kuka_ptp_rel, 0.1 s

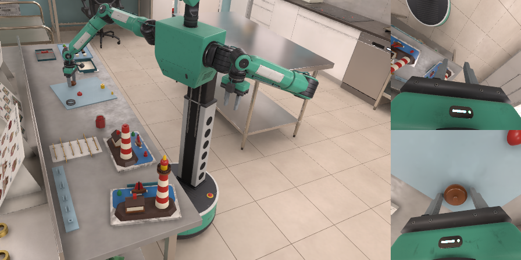R joints 52 95 -103 73 -66 44 -158, 269 -805 24, 0 1 -100, 82 58 1, 70. L joints 106 100 -78 134 -71 111 -143, 306 449 411, 0 -2 -100, 1 100 -2, 40. Torso joints 808. Base. Camera 1384 1017 1085, -68 -47 -56, -62 78 10

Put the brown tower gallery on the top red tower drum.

R: GRIP(31.0)
